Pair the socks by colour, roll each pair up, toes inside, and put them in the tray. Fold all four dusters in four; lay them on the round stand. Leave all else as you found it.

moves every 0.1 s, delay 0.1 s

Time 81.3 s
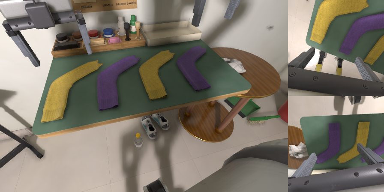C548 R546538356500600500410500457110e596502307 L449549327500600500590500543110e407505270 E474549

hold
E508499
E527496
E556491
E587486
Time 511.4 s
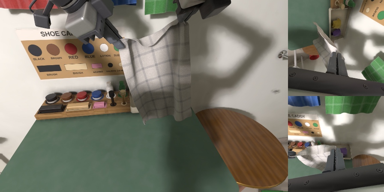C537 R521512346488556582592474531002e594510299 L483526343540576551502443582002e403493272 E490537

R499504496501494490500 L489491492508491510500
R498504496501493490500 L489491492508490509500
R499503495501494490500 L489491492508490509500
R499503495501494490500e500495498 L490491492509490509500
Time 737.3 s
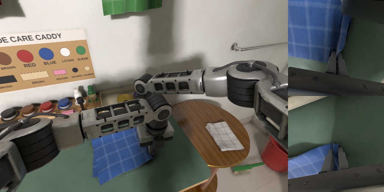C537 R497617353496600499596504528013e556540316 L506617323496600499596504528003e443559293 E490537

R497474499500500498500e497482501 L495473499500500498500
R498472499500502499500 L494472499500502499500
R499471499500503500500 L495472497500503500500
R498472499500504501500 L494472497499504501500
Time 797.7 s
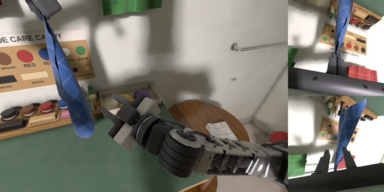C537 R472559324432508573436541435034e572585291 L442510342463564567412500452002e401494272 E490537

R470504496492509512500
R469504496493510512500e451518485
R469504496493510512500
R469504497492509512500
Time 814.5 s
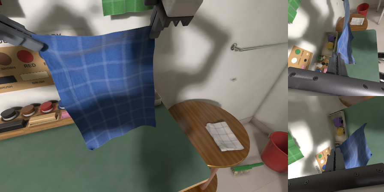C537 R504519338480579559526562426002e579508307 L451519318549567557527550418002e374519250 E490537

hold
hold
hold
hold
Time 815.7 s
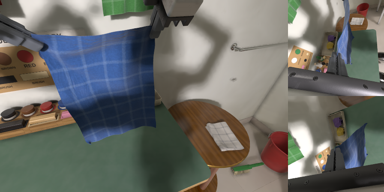C537 R504519338480579559525562426002e579508307 L451519318549567557527550418002e374519250 E490537

hold
hold
R500501498499500500500 L500501498499499500500
R501503495498500499500 L501504496
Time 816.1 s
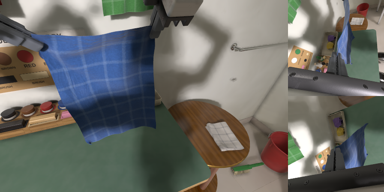C537 R504519337480579558525562426002e579508307 L451519318549567557528550418002e374519250 E490537

R503506492498500499500 L503506493498500499500
R504508491498500499500e506497496 L503508490497500498500
R504510490497500499500e508493494 L503509489497500499500
R503510489496500499500 L504510489497500499500
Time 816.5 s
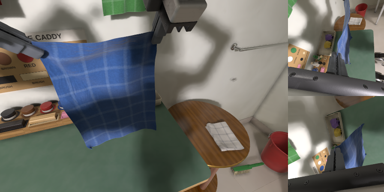C537 R505523333481581555526559423002e581507305 L452523314549568554529546416002e373520248 E490537

R504510489496500498500 L504510490496500499500
R504511489496500498500 L503511490496500499500
R504511489496500499500 L503511490497500499500
R503511490497500499500 L504511490498500499500
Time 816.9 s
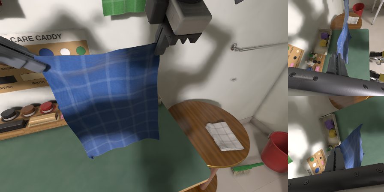C537 R506527329483584551527554420002e582507305 L453527310550570551529542414002e372521246 E490537

R503511491498500499500 L504511491498500499500
R503512491498500499500 L503511491498500499500
R503511491498500500500 L503511491498500499500
R503510492498500500500 L503511492
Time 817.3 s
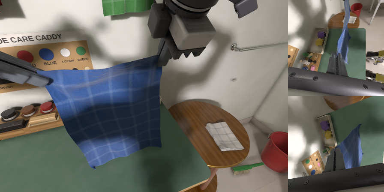C537 R508532325484586549527551419002e584509305 L455532306551571549530539413002e371522244 E490537

R502508494 L502509494499500500500
R501507496499500499500 L501506496499500500500
hold
hold
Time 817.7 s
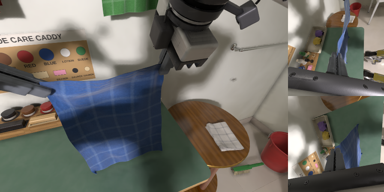C537 R509535323484587547528550418002e585511305 L455535304551571548530538412002e371524242 E490537

L500500500
hold
hold
hold
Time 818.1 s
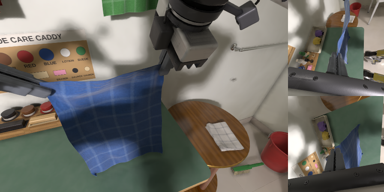C537 R509535323484587547528550418002e585511305 L455535304551571548530538412002e371524242 E490537

hold
hold
hold
R500501500 L500501500
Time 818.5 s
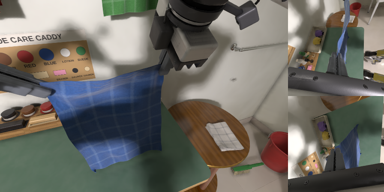C537 R508535323484587547528550418002e585511305 L455535304551571548530538412002e371524242 E490537

R500504502 L499504502
R499509505 L498509504
R498514509 L497514508
R497518511501499501500 L497518511
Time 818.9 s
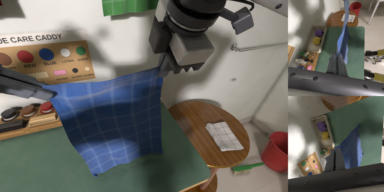C537 R508538324484587547528550418002e585512305 L455538305551571548530538412002e371525242 E490537

R495520514 L495520514
R495520515 L495519515502500501500
R494518517 L494519516503500501500
R494518518501500500500 L493518517503500501500
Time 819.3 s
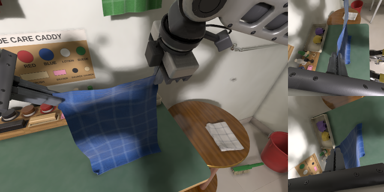C537 R506546330483586548528550418002e585517307 L453546311551571549529540413002e370528242 E490537

R494517518e497508503 L493517518503500501500
R493517518e497507503 L494517518503500501500
R493516518501500501500e496507503 L494517518503499501500
R493516518 L493516519503500501500
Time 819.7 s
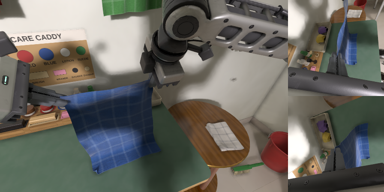C537 R503554339483586548528551419002e584521308 L450554319550569552529544415002e370531243 E490537

R494516518501500500500 L493516519503500501500
R493517519501500500500 L493517518503500501500
R493517519 L494517518503500501500
R494517518 L494517518503499501500e501502505
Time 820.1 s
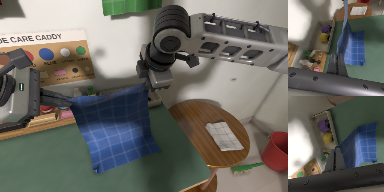C537 R501561347483585550527553419002e581525310 L447561327549567555528548417002e371534245 E490537

R494517517 L494517518e501503505
R494518517 L494517517501500500500
R494518517 L494518517501500500500
R494518517 L493519517
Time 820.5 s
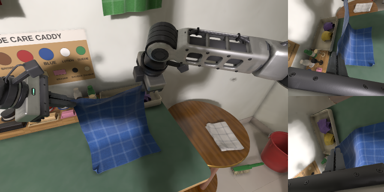C537 R498568354483585550527553419002e578529312 L445569335549566557528550418002e372536248 E490537

R494518517 L494518517
R494518517 L494518517501500500500
R494518517 L494519516
R494518516 L494518516
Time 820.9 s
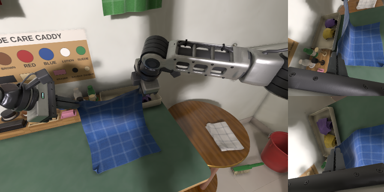C537 R495576362483585550527553419002e574533313 L442577343549566558527551419002e374539252 E490537

R494518516 L494518517501500501500
R494518517 L494518517
R494518516 L494518516
R495517514 L494516515501499500500
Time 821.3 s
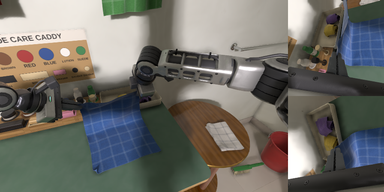C537 R493584369483585550527553419002e569537314 L440585350548566558527552419002e376543256 E490537

R496513512501500500500 L496513511
R497509508 L497509508
R499505504 L498505504
hold
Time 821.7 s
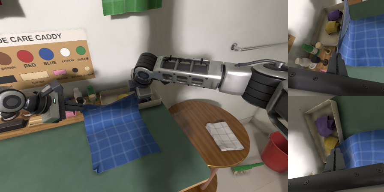C537 R491590374483585550527553420002e566540315 L438590354548565559528552419002e378545259 E490537

hold
hold
hold
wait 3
R500499500e501496500
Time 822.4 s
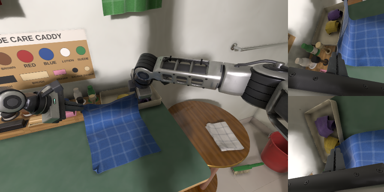C537 R491590374483585550527553420002e566540315 L438590354548565559528553419002e378546259 E490537

R501496497 L501496498e499494500
R502492494 L503492494
R504489489 L504488490
R506487485 L506487486501501500500
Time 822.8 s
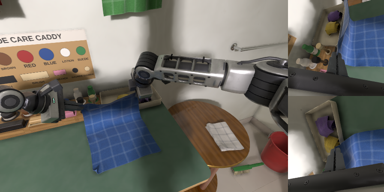C537 R492587371483585551527553420002e568538315 L439587352548565559528553420002e377543258 E490537

R507491481 L508491482
R508497479 L508497478
R508502478 L509501477500500500500
R509504478500500500500 L509504477
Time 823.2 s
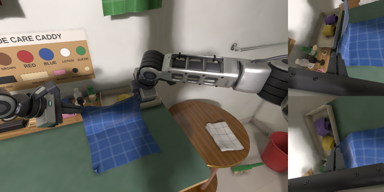C537 R495585364483584551527554420002e572537313 L442585344548565559527554420002e375542254 E490537

R509505478 L508506477501500500500
R508507478500500500500 L508507477
R507508479501500500500 L509508478
R508510479 L508509479
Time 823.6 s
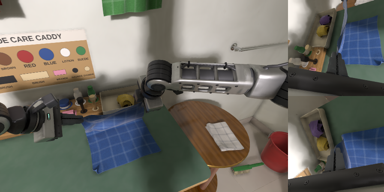C537 R499587354483584551527554420002e578538311 L446587334548564560527554420002e373543248 E490537

R508512480 L508511480501500501500
R507514482500500500500 L507514481
R506516483e509505496 L507516482
R506517484501500501500e507505496 L507517483
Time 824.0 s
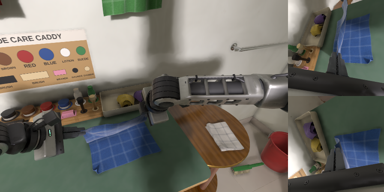C537 R502593345482584552527555421002e583542309 L449594325547564561526555421002e371546243 E490537

R505518485 L506519484501500500500
R505520486 L505520486
R505521489 L505521488
R504522490501500500500 L505522490501500500500
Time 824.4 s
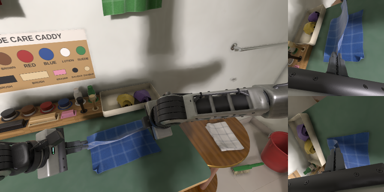C537 R504602339482583553526556421002e586546307 L452602319547563561526556422002e372550240 E490537

R504523491 L504523490
R504522491 L503522490501500501500
R504520489 L504520489
R504518488501500500500 L505518488
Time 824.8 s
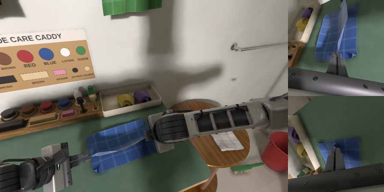C537 R506610335482582554526557422002e586550306 L453610315547563562526557422002e373554239 E490537

R504514490 L504513489
R503509492 L503508492
R502504495 L502504496
hold
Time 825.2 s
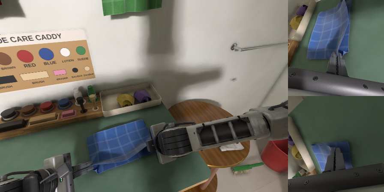C537 R507616331482582554526557422002e587554304 L455616310547563562526557422002e373558236 E490537

R500500500
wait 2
R500500500500500500516 L499500500500500500516
hold
L500500500
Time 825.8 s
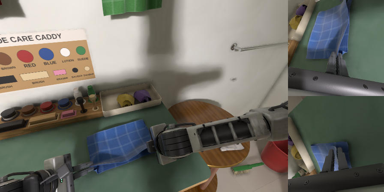C537 R507616331482582554526557422018e588554304 L455616310547563562526557422017e373558236 E490537

hold
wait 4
R501499498 L498499497
R502498495499500500500 L496498494
R503495492 L494495492
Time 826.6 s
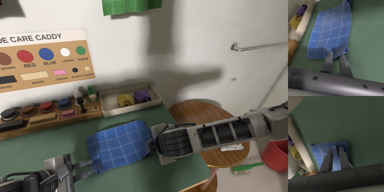C537 R507615331482582554526557422018e588554304 L454616310547563562526557422018e373558236 E490537

R504493490499499499500 L492493491
R504492490498499499500 L491491491
R504491490497500499500 L491490492
R503489491497500499500 L493488494
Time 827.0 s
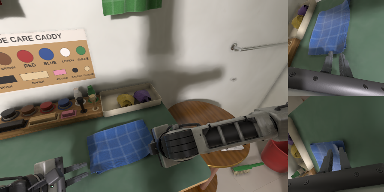C537 R509613327482583552527555421018e589553303 L451613306547563562526557422018e371553231 E490537

R502489493497500499500 L494487495
R501491495 L496488497
R501493497 L497492498
R501496499 L498496499
